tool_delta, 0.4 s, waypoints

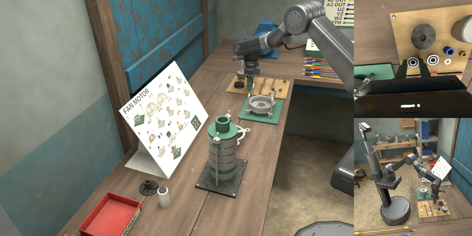R 319 696 1281, 0 100 -1, 41 0 91, 31. Base. Camera 726, -5 56 83, 100 9 0

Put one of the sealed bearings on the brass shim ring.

R492484431500500500469
